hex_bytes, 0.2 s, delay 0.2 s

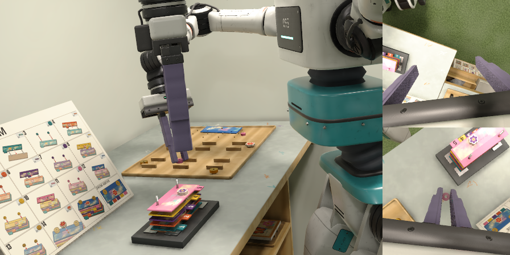R -71 356 1182, 14 93 -35, -93 1 -36, 16. L -37 172 704, 0 100 0, 8 0 -100, 128. Base. Camera 462, -3 23 97, 99 11 0

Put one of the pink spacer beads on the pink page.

9DA8D686E800800800E6C800800800800800800000800800800
